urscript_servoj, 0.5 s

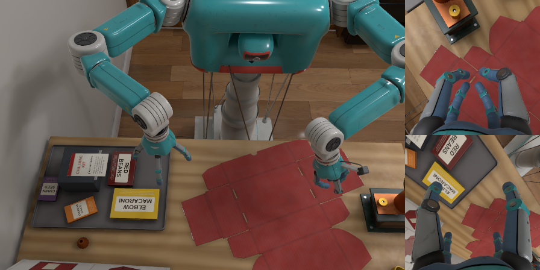R joints 88 60 -66 88 98 -98 -42, 513 -269 1018, 0 0 -100, 0 100 0, 126, tips 0 -73 123, 72 0 123, 0 72 123, -72 0 123. L joints 103 41 -97 84 -90 87 75, 548 206 950, 16 35 -92, 95 20 24, 28, tips 0 25 123, 16 0 123, 0 -16 123, -16 0 123. Torso joints 402. Base. Camera 970 -146 1899, -51 -1 -86, -2 100 0
servoj([1.5333, 1.0440, -1.1560, 1.5335, 1.7131, -1.7158, -0.7408]) # right
rq_move(0) # right
set_thumb([0.000, -0.073, 0.123]) # right
set_index([0.072, 0.000, 0.123]) # right
set_middle([0.000, 0.072, 0.123]) # right
set_ring([-0.072, 0.000, 0.123]) # right
servoj([1.7894, 0.7219, -1.6887, 1.4612, -1.5711, 1.5188, 1.3152]) # left
rq_move(199) # left
set_thumb([0.000, 0.025, 0.123]) # left
set_index([0.016, 0.000, 0.123]) # left
set_middle([0.000, -0.016, 0.123]) # left
set_ring([-0.016, 0.000, 0.123]) # left
set_torso([0.402])
set_base([0.000, 0.000, 0.0000])

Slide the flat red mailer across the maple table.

servoj([1.5331, 1.0435, -1.1562, 1.5322, 1.7130, -1.7158, -0.7416]) # right
servoj([1.7284, 0.6501, -1.7487, 1.3614, -1.6784, 1.4902, 1.7724]) # left
rq_move(252) # left
set_thumb([0.000, 0.010, 0.123]) # left
set_index([0.010, 0.000, 0.123]) # left
set_middle([0.000, -0.010, 0.123]) # left
set_ring([-0.010, 0.000, 0.123]) # left
set_base([0.000, 0.000, 0.0004])
